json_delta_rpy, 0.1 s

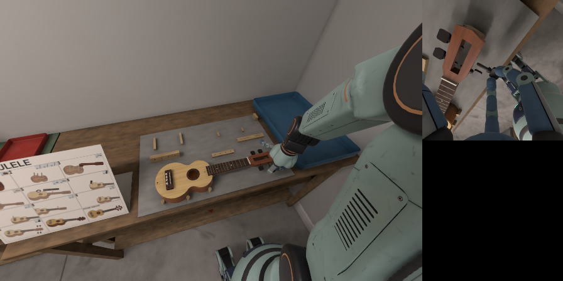R 297 -145 98, 11 -1 -99, -99 -3 -11, 81, tips 0 -117 122, 13 6 148, -13 5 148. Base. Camera 48 190 667, 62 -16 -77, -26 -97 0

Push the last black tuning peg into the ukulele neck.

{"arm": {"position": {"x": 0.1, "y": -0.6, "z": -3.9}, "rotation": {"roll": -0.1, "pitch": -0.1, "yaw": -0.4}, "grip": 0.47}}
